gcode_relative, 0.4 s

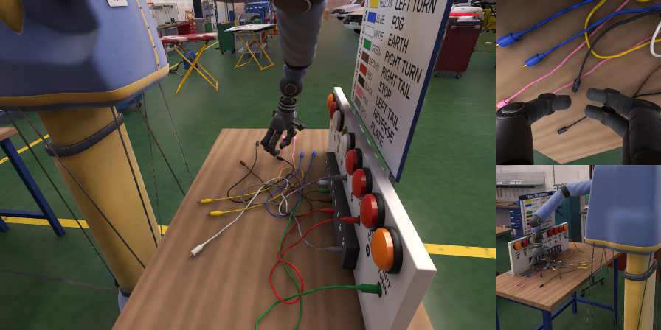R 571 95 49, -17 14 -98, -61 -79 -1, 22, tips 0 -23 159, 15 21 160, -15 21 160. Base. Camera 624 -799 538, -16 83 -53, 99 16 -6

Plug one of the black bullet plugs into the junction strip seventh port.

G91 G1 X3.7 Y-11.9 Z-15.7 A-3.4 B-0.3 C-7.3 S21.7
